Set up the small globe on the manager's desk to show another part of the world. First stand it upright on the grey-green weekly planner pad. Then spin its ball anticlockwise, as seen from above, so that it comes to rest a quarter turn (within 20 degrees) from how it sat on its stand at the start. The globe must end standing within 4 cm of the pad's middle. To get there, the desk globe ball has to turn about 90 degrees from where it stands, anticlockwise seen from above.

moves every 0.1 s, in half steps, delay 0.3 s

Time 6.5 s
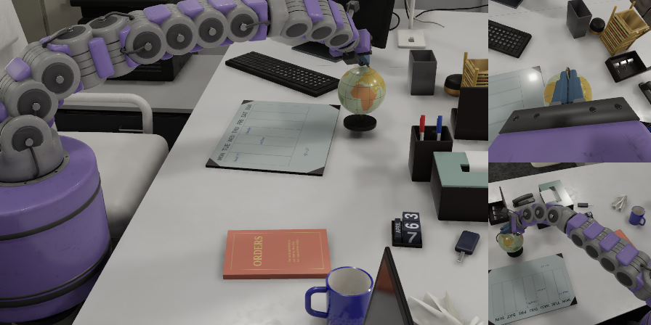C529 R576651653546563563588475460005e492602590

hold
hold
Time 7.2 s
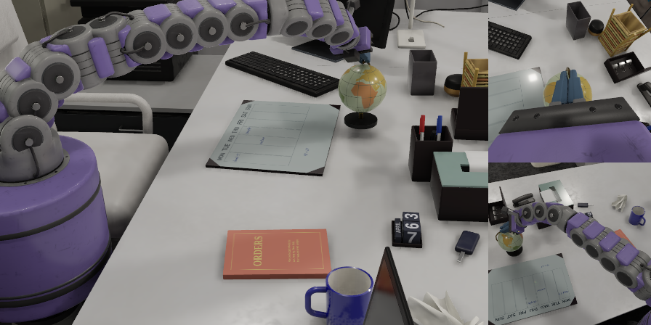C529 R576650653546562563588475460005e492602590

hold
R477496499
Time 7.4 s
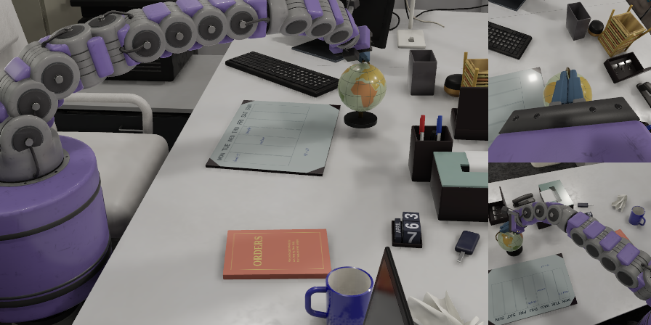C529 R575650653546562563588475460005e492601590

R455494499
R431494500e461444501
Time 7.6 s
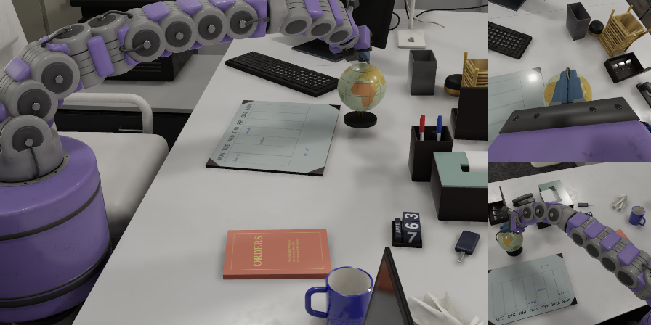C529 R575650653546562563588475460005e491601590

R421492503498498499500e457446500
R410494504
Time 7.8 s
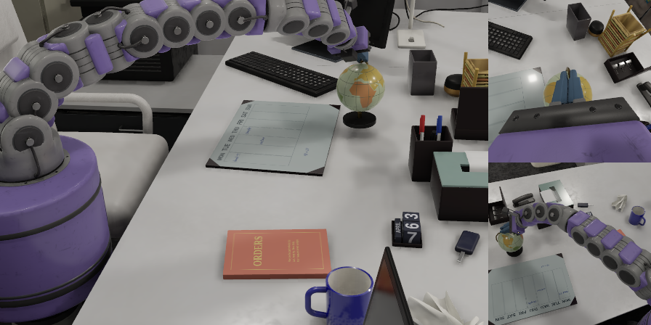C529 R573650653547562563588474460005e490599590

R400494501
R395494503
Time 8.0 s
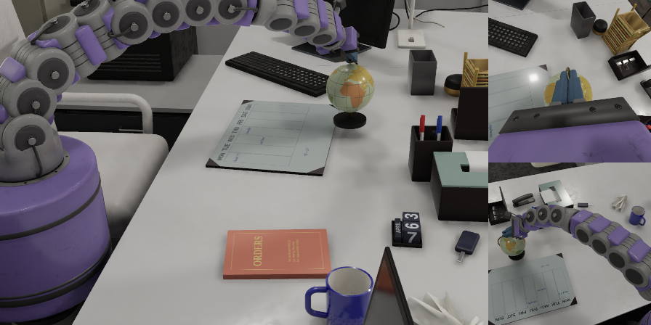C529 R563650653547561564588474460005e483588589

R397494504
R402494503
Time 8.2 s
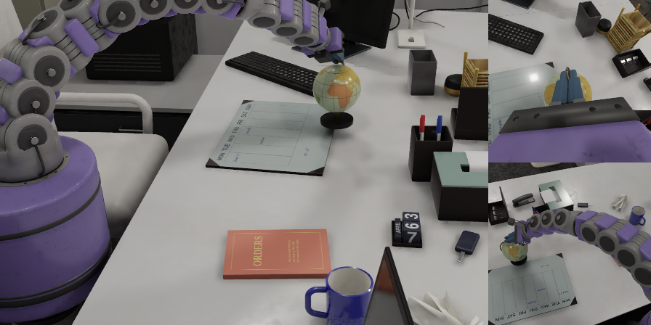C529 R556650653547561563588473460005e480585588

R404496502
R419498502500498500500
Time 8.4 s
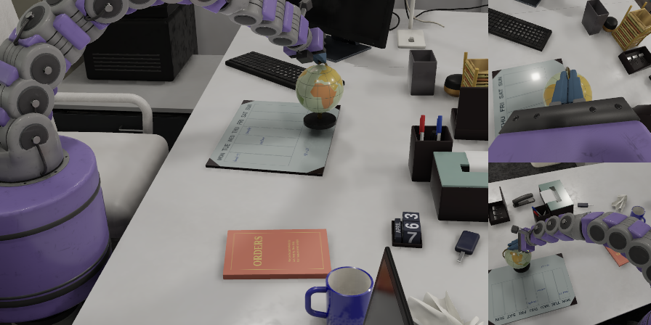C529 R542650654547561563588474460005e472578584

R434502503
R454510501
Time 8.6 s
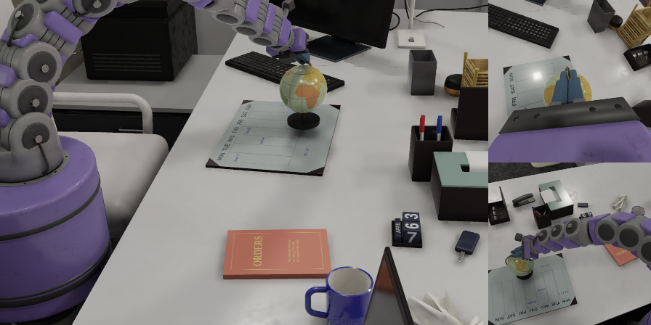C529 R531650654547562563588474460005e467575580

R465518501500498500500
R483518500
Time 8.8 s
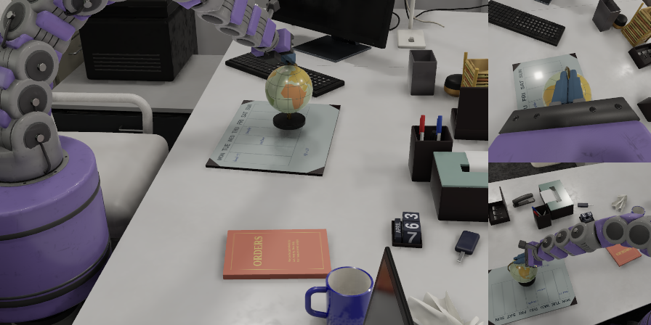C529 R524650654547562563588473461005e464575577

R492518499
R496514499
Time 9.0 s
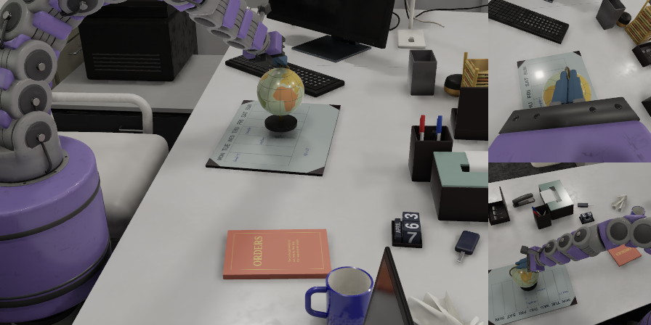C529 R520653655546562564588473461005e464577576

R498512499500500500510
R498506499500500500508
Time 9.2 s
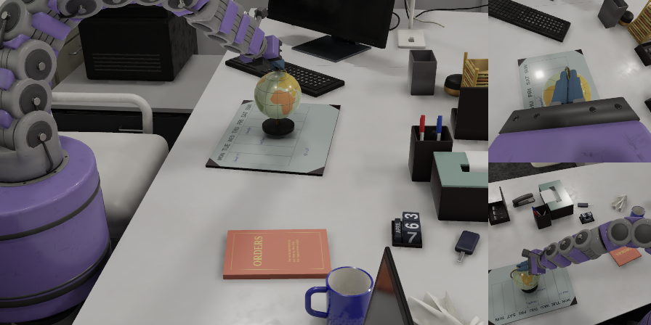C529 R519655655546562564588473462005e464579575

R499500497
hold
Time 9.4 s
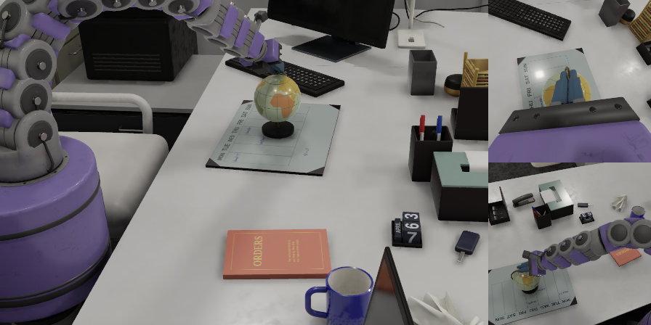C529 R519657655546562564588474462007e464582575

R499496497
R495488496
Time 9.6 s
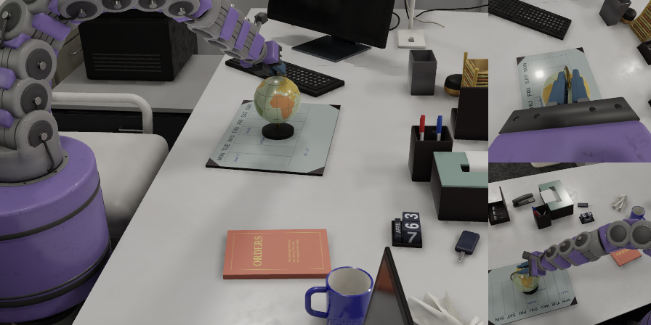C529 R519658655546562564589474462013e464582575

R490476492
R487472484
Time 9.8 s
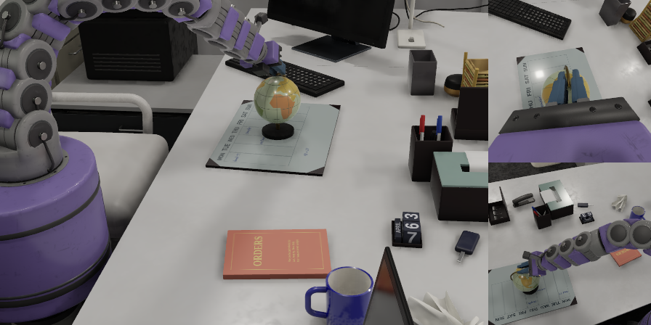C529 R519658655546562564589474462013e464582575

R484476474500500504500
R494488467504500512500
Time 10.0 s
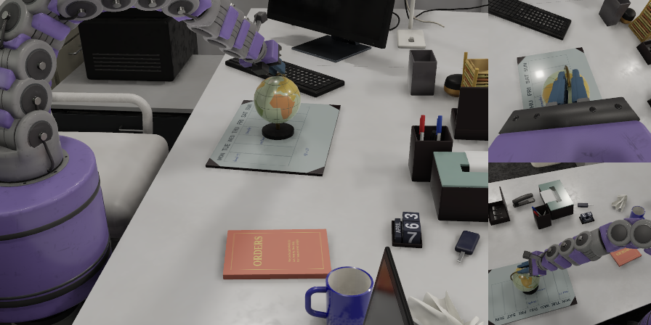C529 R519655654546562564588474461013e464580574

R506500464509500521500
R512506466511500526500
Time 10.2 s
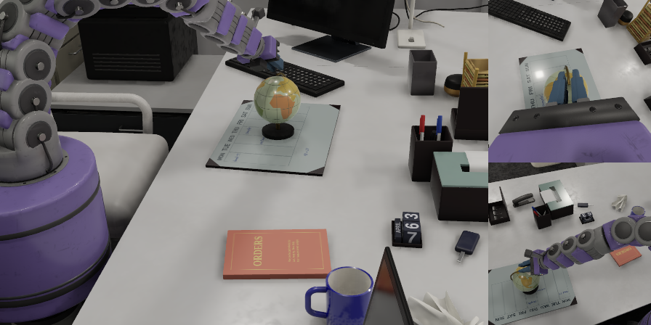C529 R517653651546562564589474461013e463577571

R512506466510500523500
R508504469507500520500
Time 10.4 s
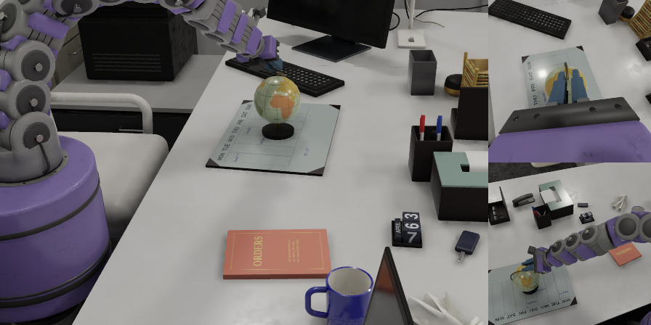C529 R518653648541563566590482461013e465575568

R505502476507498516500
R501500487505498509500
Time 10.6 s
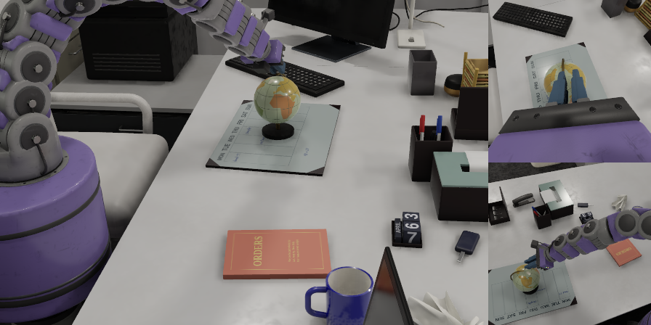C529 R519654644536564568591491460013e467575566

hold
hold
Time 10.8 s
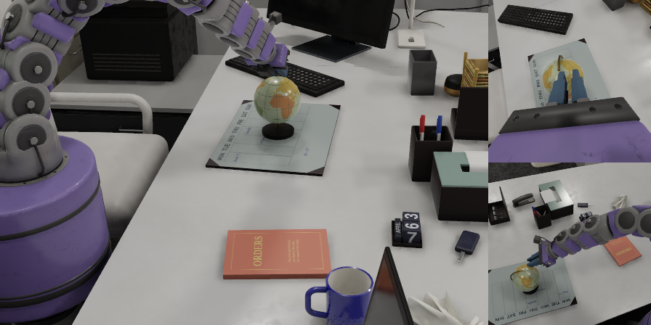C529 R520654642532564570592498460013e469574565

hold
hold
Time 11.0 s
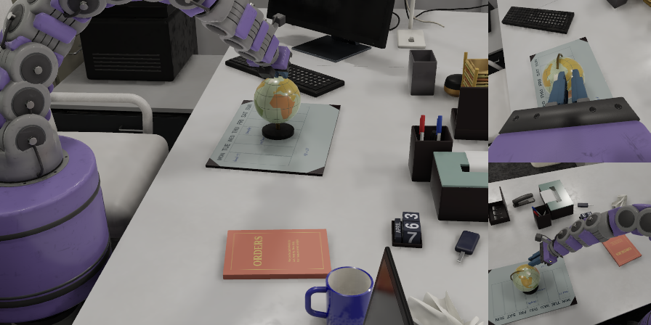C529 R520654641531564571592500460013e469575564

R499508508499500502500
R498520514
R498524510
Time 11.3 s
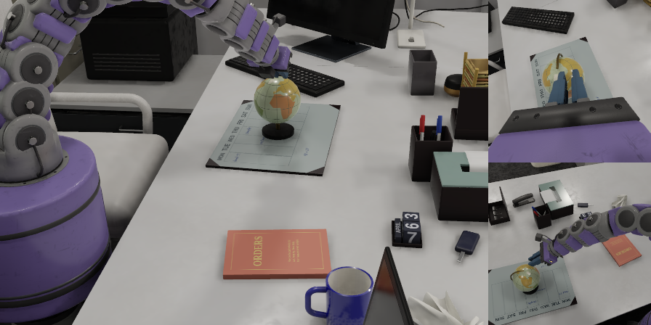C529 R520654641531564570592500460013e469575564

R497520501
R498514499
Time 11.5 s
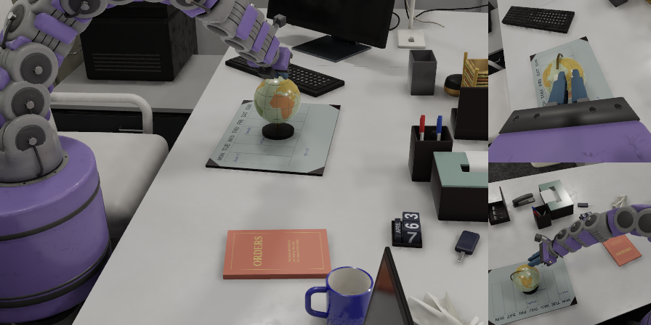C529 R520657643530564570592500460013e470576566

R500512500
R503504499
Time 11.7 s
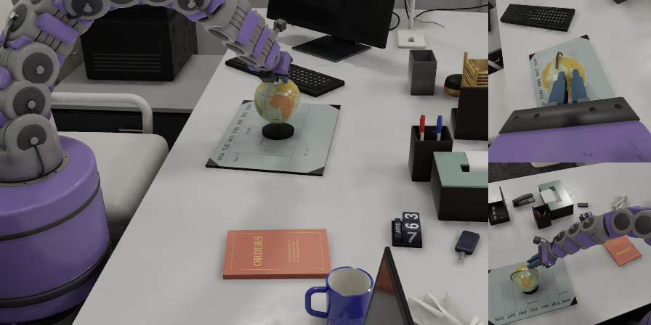C529 R520659643530564570592500460013e471579566

R509500499
R515500500
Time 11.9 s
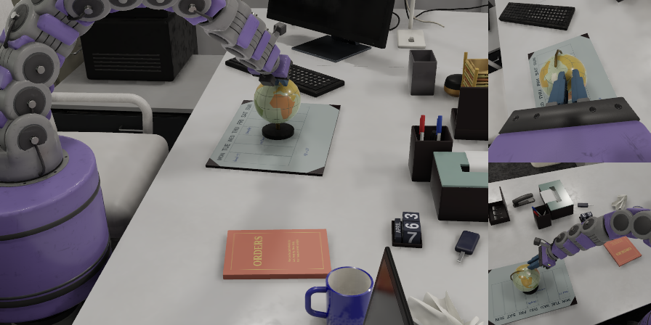C529 R520661643530564570592500460013e471580566

R518500503
R519500507
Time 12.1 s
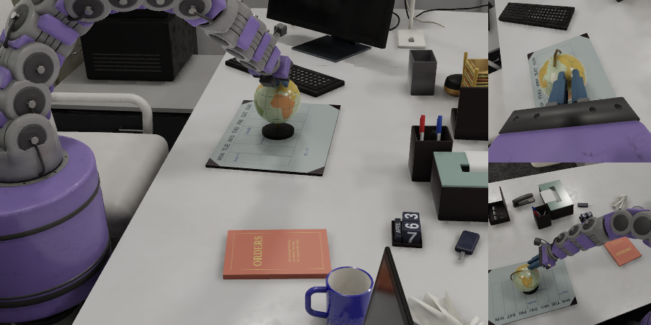C529 R521661643530564570592500460013e471580567

R520500510
R518500514
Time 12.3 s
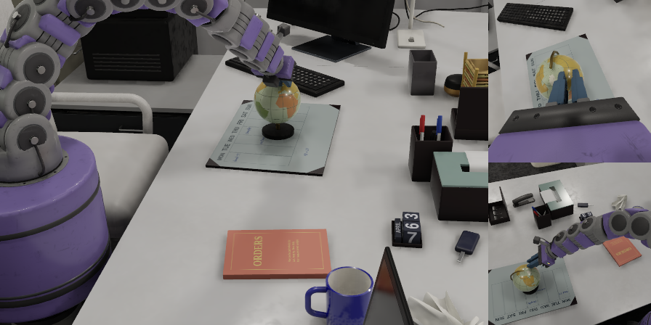C529 R523661643530564570592500460013e472581567

R514500514
R509500515
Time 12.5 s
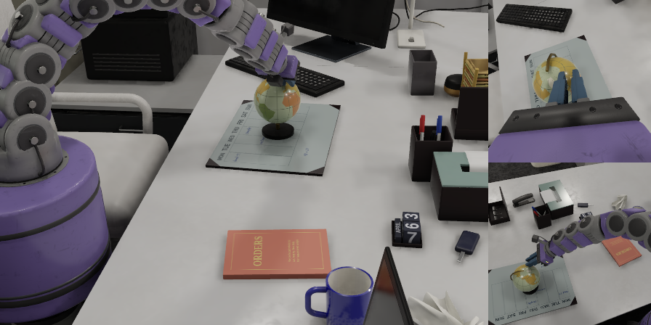C529 R525661644530564571592501460013e473581569

R504500512
R499494508
